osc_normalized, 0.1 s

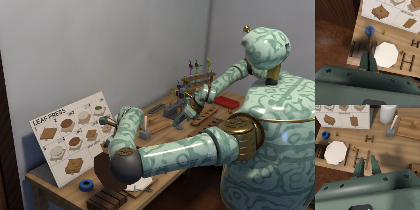R 481 -150 1019, 60 22 -77, 35 -94 0, 20. L 505 258 1036, 43 -1 -90, 3 -100 2, 3. Base. Camera -243 1082 1759, 51 -75 -42, -82 -57 4

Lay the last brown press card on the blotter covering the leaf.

[0.000, 0.000, 0.000, 0.000, 0.000, 0.000, 0.63, -0.022, -0.050, -0.002, -0.080, -0.076, 0.104, 1.00, 0.000, 0.000, 0.000]
